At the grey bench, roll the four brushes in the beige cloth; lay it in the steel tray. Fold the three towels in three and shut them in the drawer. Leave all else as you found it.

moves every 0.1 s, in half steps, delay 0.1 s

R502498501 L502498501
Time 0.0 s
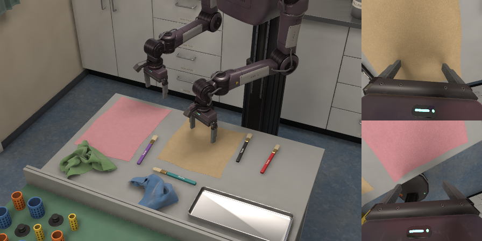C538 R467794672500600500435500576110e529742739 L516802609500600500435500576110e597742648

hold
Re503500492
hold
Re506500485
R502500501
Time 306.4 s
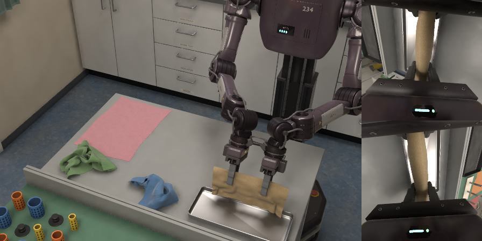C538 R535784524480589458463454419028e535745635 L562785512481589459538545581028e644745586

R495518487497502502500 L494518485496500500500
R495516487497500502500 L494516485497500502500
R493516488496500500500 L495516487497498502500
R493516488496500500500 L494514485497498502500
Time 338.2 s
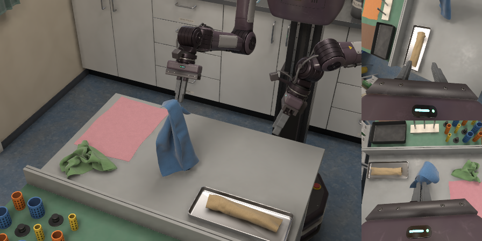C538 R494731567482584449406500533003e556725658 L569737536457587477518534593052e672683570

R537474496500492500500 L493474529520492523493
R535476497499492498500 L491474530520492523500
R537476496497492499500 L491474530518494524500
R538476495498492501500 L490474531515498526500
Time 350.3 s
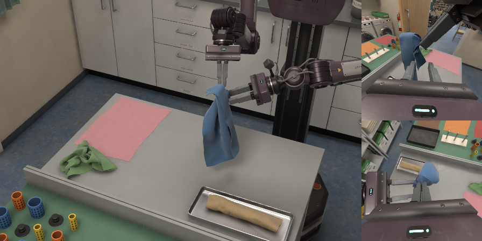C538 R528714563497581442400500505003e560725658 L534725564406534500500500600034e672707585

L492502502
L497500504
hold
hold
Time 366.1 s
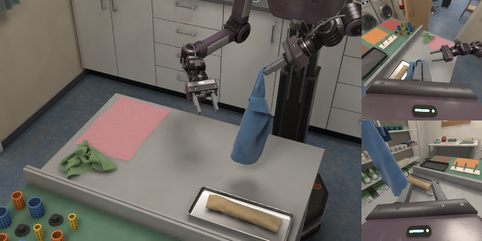C538 R520747573522525406403502477052e554730694 L559695555421561500500500600002e680682571

R558514527495470498500 L505492502502500495500
R538508518497482499500 L504494503501500497500
hold
hold
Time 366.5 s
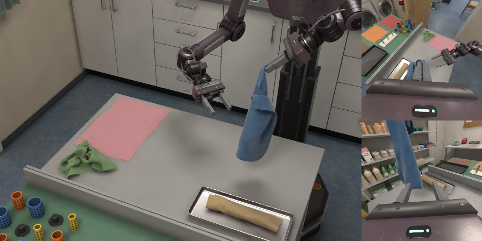C538 R531750578541521411409501458056e549729696 L560693555423564500500500600002e678680570

hold
hold
hold
hold
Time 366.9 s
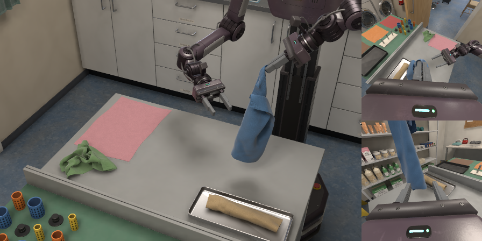C538 R531750578541521411409501458056e549729696 L560693555423564500500500600002e678680570

hold
hold
hold
hold
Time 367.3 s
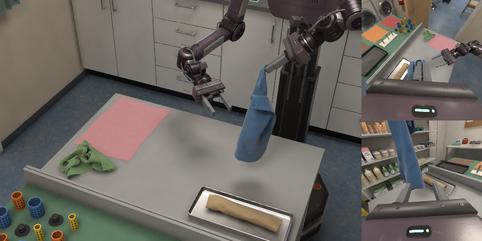C538 R531750578541521411409501458056e549729696 L560693555423564500500500600002e678680570

hold
hold
R503498501
R504498500 L503498501
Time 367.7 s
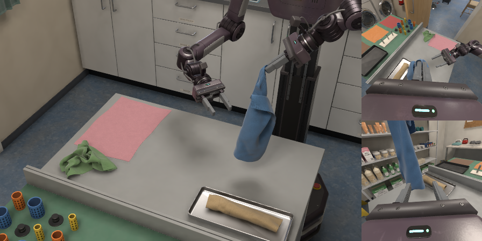C538 R531750578541521411409501458056e549729696 L560693555423564500500500600002e679680570

Re504500491
hold
hold
R501498502498500501500
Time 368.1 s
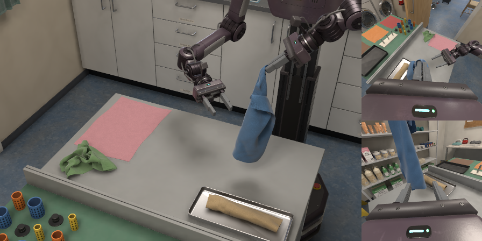C538 R531750578541521411409501458056e550729696 L560693554423564500500500600002e679680570

hold
hold
hold
hold
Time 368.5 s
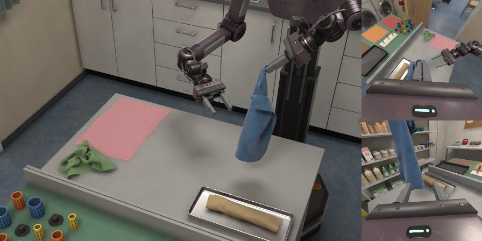C538 R531750578541521411409500458056e550729696 L560693554423564500500500600002e679680570

hold
hold
hold
hold
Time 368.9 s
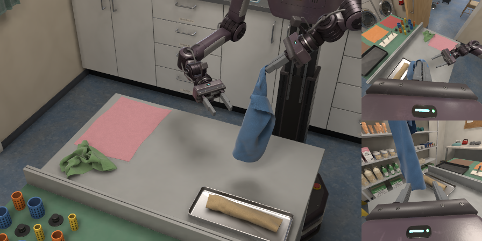C538 R531750578541521411409500458056e550729696 L560693554423564500500500600002e679680570

hold
hold
hold
hold
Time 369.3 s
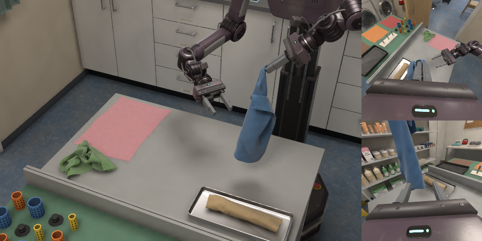C538 R531750578541521411409500458056e550729696 L560693554423564500500500600002e679680570

hold
hold
hold
hold
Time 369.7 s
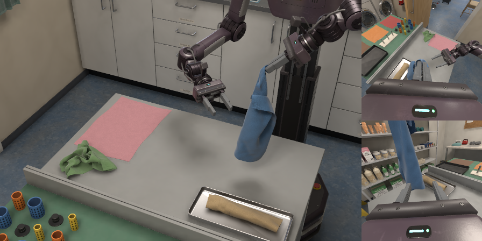C538 R531750578541521411409500458056e550729696 L560693554423564500500500600002e679680570

hold
hold
hold
hold
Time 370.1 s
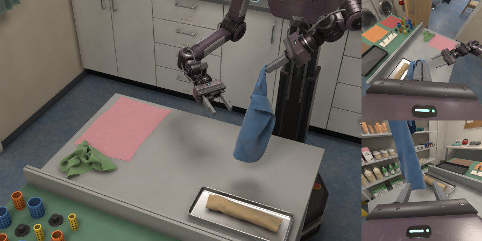C538 R531750578541521411409500458056e550729696 L560693554423564500500500600002e679680570

hold
hold
hold
hold
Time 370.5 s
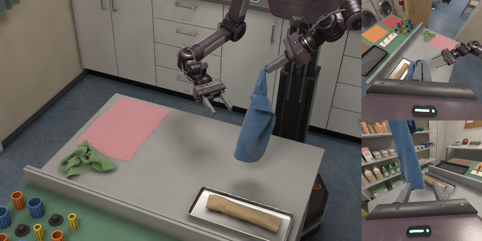C538 R531750578541521411409500458056e550729696 L560693554423564500500500600002e679680570

hold
hold
hold
hold
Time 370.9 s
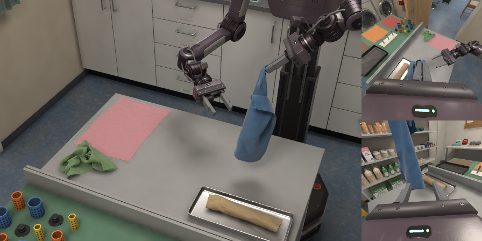C538 R531750578541521411409500458056e550729696 L560693554423564500500500600002e679680570

hold
hold
hold
hold
hold
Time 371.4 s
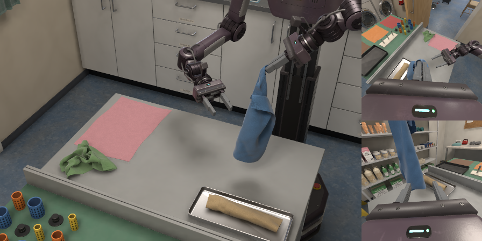C538 R531750578541521411409500458056e550729696 L560693554423564500500500600002e679680570

hold
hold
hold
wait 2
R500494504 L497500504488510500500
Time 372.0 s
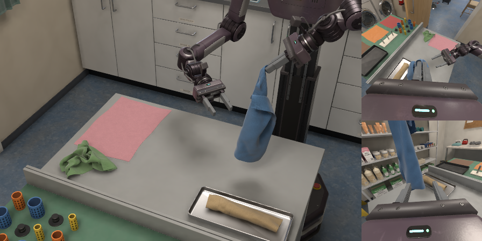C538 R531750578541521411409500458056e550729696 L560693554423564500500500600002e679680570

R498490505 L496504505479518500500
R497488506 L494504506475520500500
R497488506500498500497 L494502506475520500500
R497486506 L494502506475520500500
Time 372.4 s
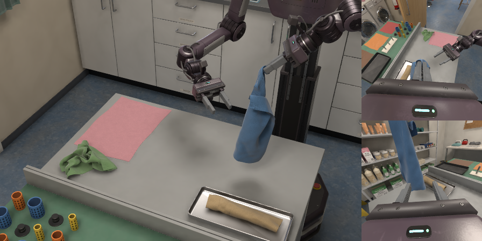C538 R531749578541521411409500458056e550729696 L559694555423564500512515598002e678679570

R497486506 L494504506475520500500
R498486505 L494504506475522500500
R498488505 L496504505475522500500
R498488505497500499500 L496504505475520500500
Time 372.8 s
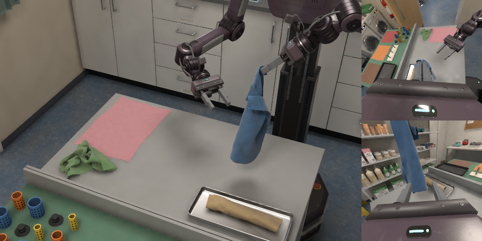C538 R530746579542521412410500457053e549729697 L557695556423564500527533590002e678678570

R498486505 L496502505475520500500
R498486505 L494502506475520500500
R497488506500498500497 L494502506475520500500
R497488506 L494502506475520500500
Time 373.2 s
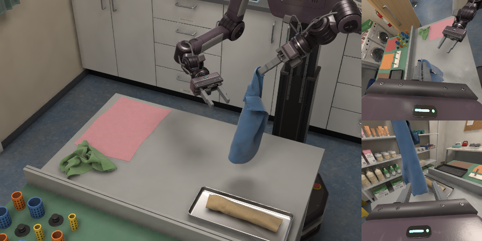C538 R529743580542520412410500457050e549729697 L556696556423564500540549577002e677677569

R496486505e486498503 L493504504477520499500
R498486505e483496510 L496504505477522499500
R498488505e483494510 L496502505475522500500
R498488505 L496504505475520500500
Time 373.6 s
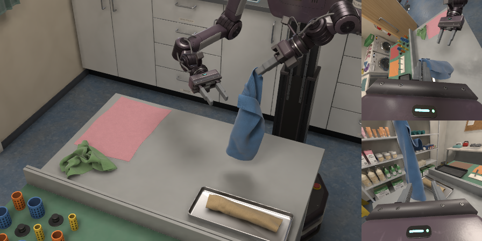C538 R528741581543520412410500456050e546728699 L554697557424564501552561560002e676676569

R499488507497500499497 L494504506476520502500
R498486505 L496504505476520502500
R498486505e482496505 L496504505475520500500
R498486505500498500500 L495502503475520500500
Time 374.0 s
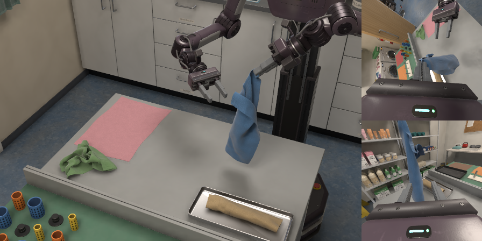C538 R527738582543519412410500456050e545728700 L553698557423564500559571539002e676676568

R497488506 L494502506475520500500
R496486505 L494504506475520500500
R498486505 L496504505475520500500
R498486505 L496502505475520500500
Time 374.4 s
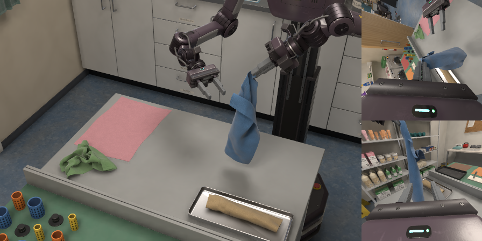C538 R526736583544519412410500455047e542727701 L551699558423564500563576515002e675675568

R498486505e485494506 L496502505475520500500
R498488505497498499497 L496504505477520499500
R499488507 L494504506477522499500
R498486505 L494502506475522500500
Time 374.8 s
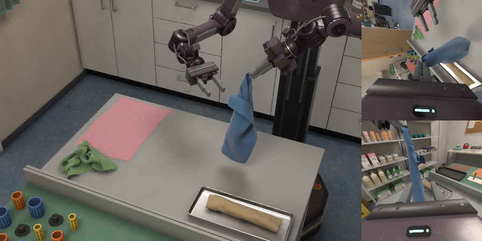C538 R526733584545518412411500455047e540726703 L549701558424565500564576491002e674673567

R498488505 L496502505478518501500
R500492504 L499502503487512501500
hold
L504498503498500501500
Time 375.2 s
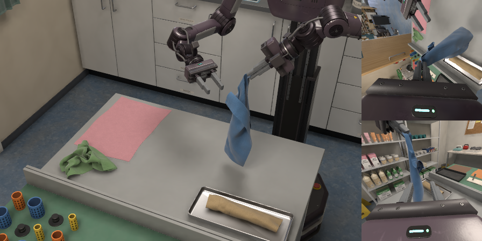C538 R525732584545518412411500455044e540726703 L548701559424564501562574474002e674672567

L504498503
hold
hold
hold
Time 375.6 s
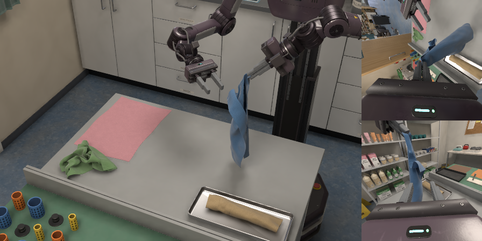C538 R525732584545518412411500455044e540726703 L548701559423564500562574474002e674672567

hold
hold
hold
hold
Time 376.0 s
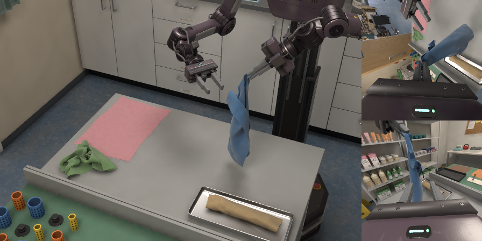C538 R525732584545518412411500455044e540726703 L548701559423564500562574474002e674672567

hold
hold
hold
hold
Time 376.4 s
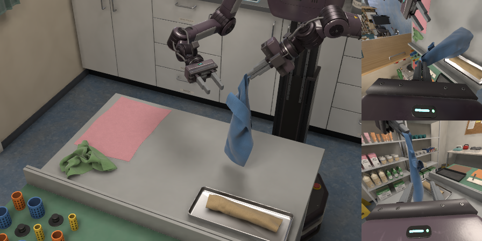C538 R525732584545518412411500455044e540726703 L548701559423564500562574474002e674672567

hold
hold
hold
hold
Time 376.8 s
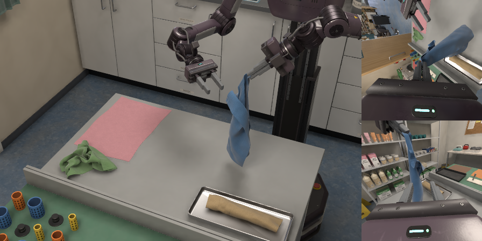C538 R525732584545518412411500455044e540726703 L548701559423564500562574474002e674672567

hold
hold
hold
hold
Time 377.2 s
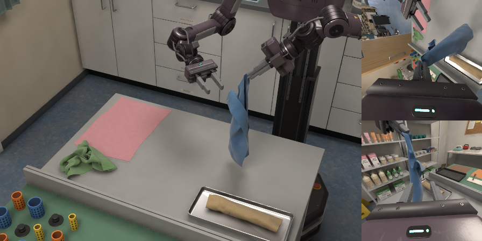C538 R525732584545518412411500455044e540726703 L548701559423564500562574474002e674672567

hold
hold
hold
hold
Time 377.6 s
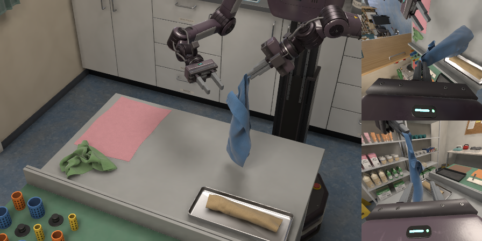C538 R525732584545518412411500455044e540726703 L548701559423564500562574474002e674672567

hold
hold
hold
hold
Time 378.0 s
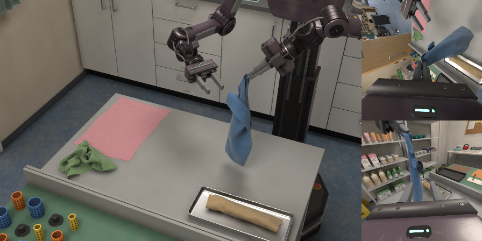C538 R525732584545518412411500455044e540726703 L548701559423564500562574474002e674672567

hold
hold
hold
hold
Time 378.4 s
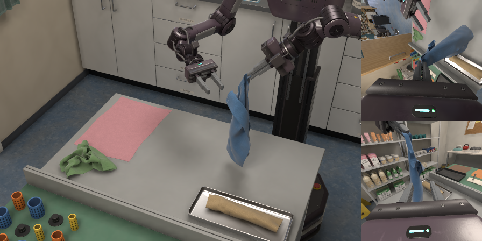C538 R525732584545518412411500455044e540726703 L548701559423564500562574474002e674672567

hold
hold
hold
R513490486500512500494
R524482473500526500488
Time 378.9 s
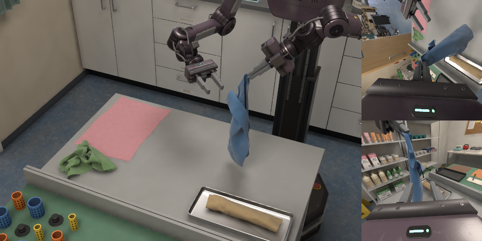C538 R525731584544518412410500456044e540726703 L548701559423564500562574474002e674672567

R528480468498530501500
R525482470498530501486
R519488473500524500500
R513496474500516500500
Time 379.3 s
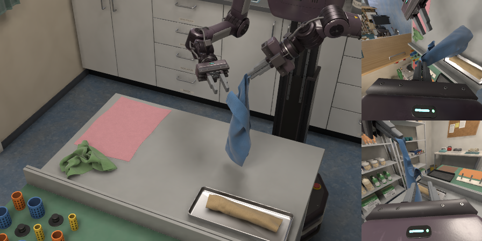C538 R530728577524517404403500476030e554729703 L548701559423564500562574474002e674672567

R509498475500508500500
R508500477
R508500477
R509500479
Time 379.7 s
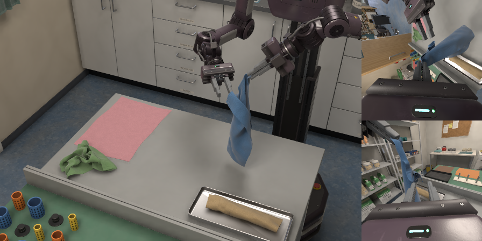C538 R532728571519518403402500481030e560730700 L548701559423564500562574474002e674672567

R507502480
R504504482500500500497
R502506483500500500497
R500506484500500500497
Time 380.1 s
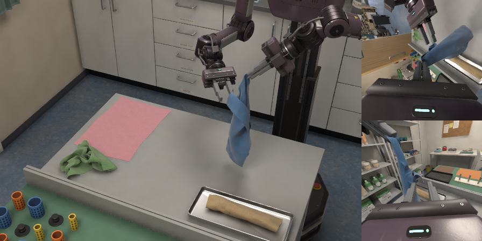C538 R533729566519517403402500481030e559730697 L548701559423564500562574474002e674672567

R500504491500500500497
R499500498500500500497
hold
hold
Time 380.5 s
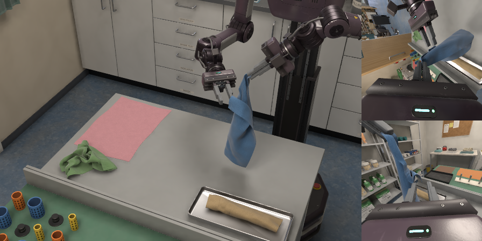C538 R533730564519518403402500481027e558730694 L548701559423564500562574474002e674672567

hold
hold
hold
hold
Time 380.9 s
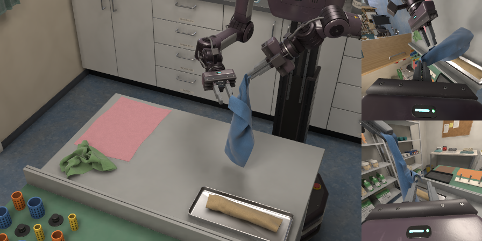C538 R533730564519518403402500481027e558730694 L548701559423564500562574474002e674672567

hold
hold
hold
hold
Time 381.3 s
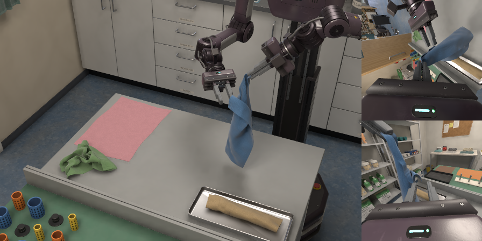C538 R533730564519518403402500481027e558730694 L548701559423564500562574474002e674672567

hold
hold
hold
hold
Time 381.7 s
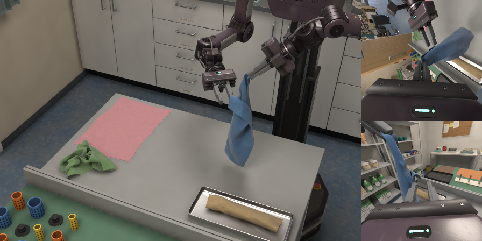C538 R533730564519518403402500481027e558730694 L548701559423564500562574474002e674672567

hold
hold
hold
hold
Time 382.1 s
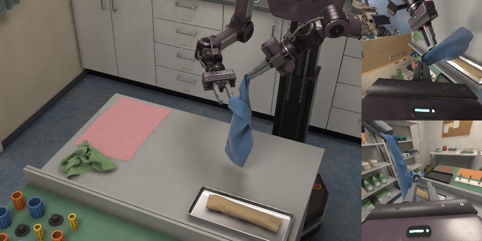C538 R533730564519518403402500481027e558730694 L548701559423564500562574474002e674672567

hold
hold
hold
hold
hold
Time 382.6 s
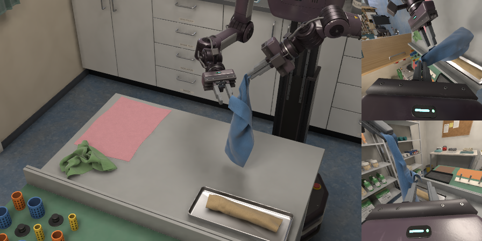C538 R533730564519518403402500481027e558730694 L548701559423564500562574474002e674672567

hold
R500502504500500500503
R498504505
R497506506
R495504507498502501504
R495504507
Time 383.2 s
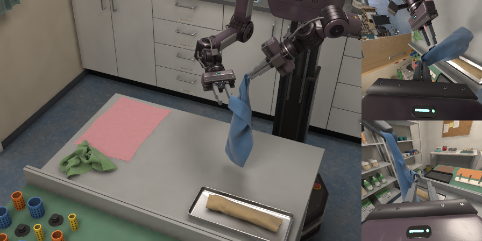C538 R532730564519518403402500481027e558730695 L548701559423564500562574474002e674672567

R498504505
hold
hold
hold
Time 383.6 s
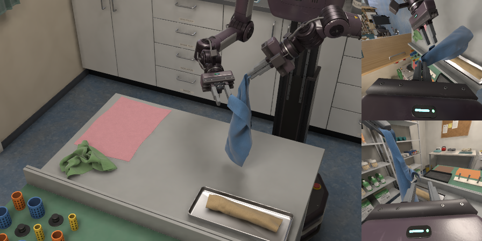C538 R531732565518517403402500482031e559730696 L548701559423564500562574474002e674672567

hold
hold
hold
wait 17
R503498496500498500495
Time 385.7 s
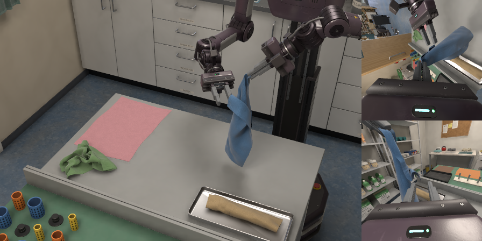C538 R531732565518517403402500481031e559730696 L548701559423564500562574474002e674672567

R507498487502498499493
R506498483
R506498483
R507498484
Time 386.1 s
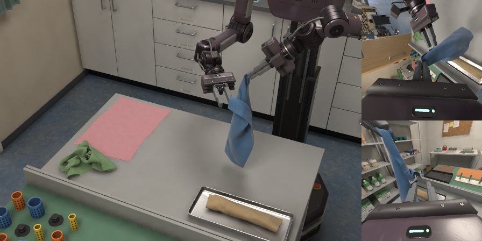C538 R532732562519518403402500481024e558730693 L548701559423564500562574474002e674672567

R507496484
R506496483
R506498485
R502500492
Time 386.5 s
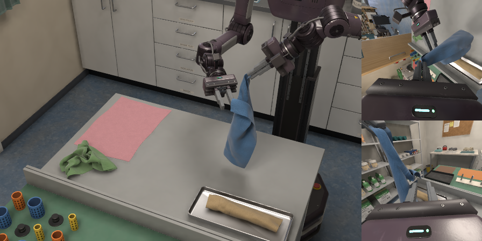C538 R534731558519518403402500481024e557731690 L548701559423564500562574474002e674672567

R502498499
hold
hold
hold
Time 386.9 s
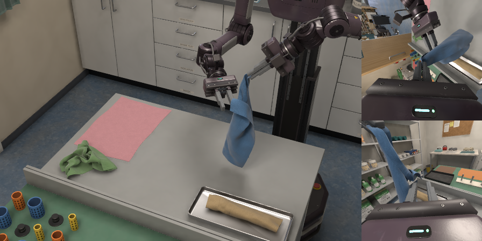C538 R534731557519518403402500481024e557731689 L548701559423564500562574474002e674672567

hold
hold
hold
hold
hold
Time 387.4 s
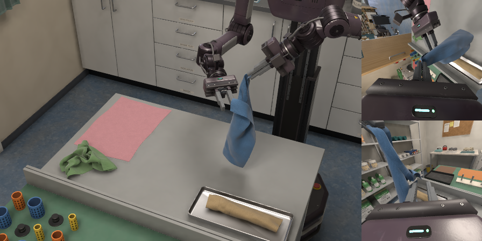C538 R534731557519518403402500481024e557731689 L548701559423564500562574474002e674672567

hold
hold
R494500517497496499500
R488502532497490499500
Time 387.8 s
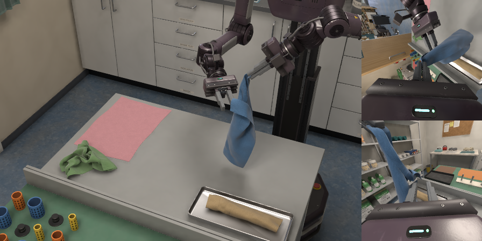C538 R534731557520517404402500480024e557731689 L548701559423564500562574474002e674672567

R485502538497488499500e475498509
R485500538497488499500
R489500538497488499500
R492498539498486501500
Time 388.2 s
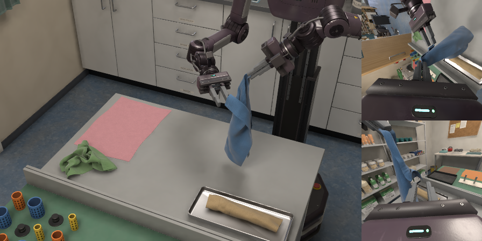C538 R530732565528515405404500472024e553730692 L548701559423564500562574474002e674672567

R494496538498484501500
R494496538497482499500
R494494538497482499500
R495494537499484498500
